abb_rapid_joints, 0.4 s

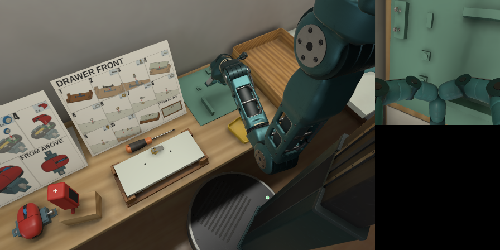R joints 37 -11 116 -13 -44 -163, 370 -247 98, 28 -25 -93, -60 71 -37, 3, tips 0 -9 136, 9 5 136, -9 5 136. Torso joints 720. Base. Camera 103 384 831, 28 -45 -85, -82 -57 3
MoveAbsJ [37.0,-11.1,115.6,-13.1,-43.7,-162.7], vmax, fine, tool0;
g_MoveTo 3.1;
Set_thumb [0.0,-8.7,136.0];
Set_index [9.2,5.3,136.4];
Set_middle [-8.8,5.1,136.1];
Set_torso [720.4];
Set_base [0.0,0.0,0.0];

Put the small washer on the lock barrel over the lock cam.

MoveAbsJ [18.4,-13.9,125.2,-11.7,-60.8,-164.2], vmax, fine, tool0;
g_MoveTo 0.5;
Set_thumb [0.0,-6.8,134.7];
Set_index [4.4,2.4,132.9];
Set_middle [-4.8,3.1,132.9];
Set_base [-0.1,0.0,0.0];
